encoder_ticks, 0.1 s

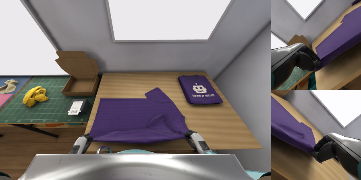R joints -5 76 -77 128 -59 -64 119, 217 -308 93, 30 0 -95, 95 1 30, 0, tips 16 43 122, 20 58 125, 4 57 125. L joints -58 9 4 129 -7 -12 17, 202 267 88, 32 0 -95, -95 -1 -32, 0, tips 18 -45 122, 22 -57 126, 5 -50 123. Torso joints 399. Base. Head 0 52. Camera 115 0 689, 62 0 -79, 0 -100 0
1989,2913,1174,3509,1376,1316,3407,0,16,43,122,20,58,125,4,57,125,1388,2153,2090,3514,1968,1915,2241,0,18,-45,122,22,-57,126,5,-50,123,399,0,0,2048,2048,2640

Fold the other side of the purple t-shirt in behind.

1979,2897,1169,3482,1357,1314,3421,0,20,74,104,20,33,113,5,44,119,1380,2136,2090,3473,1959,1969,2236,0,20,-76,104,19,-29,111,5,-42,118,399,0,0,2048,2048,2640
